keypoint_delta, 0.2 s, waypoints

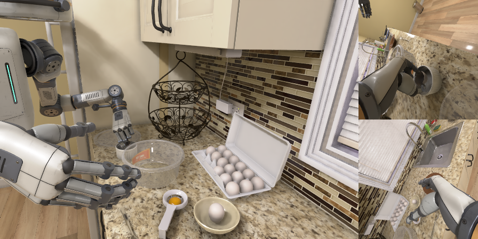R -100 157 288, 57 28 77, 69 34 -64, 96, tips 15 -12 123, 21 106 124, 4 106 125, -13 107 122, -28 104 102. L -211 420 835, 31 95 3, -8 0 100, 20, tips 15 -22 124, 15 -71 125, 6 -44 71, -10 -40 63, -21 -40 57. Camera 477, 1 34 94, 100 -3 0

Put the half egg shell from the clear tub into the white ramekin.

R500500500 L499519500501499485499499514t500496499i500504499m500500501r500500500l500500500
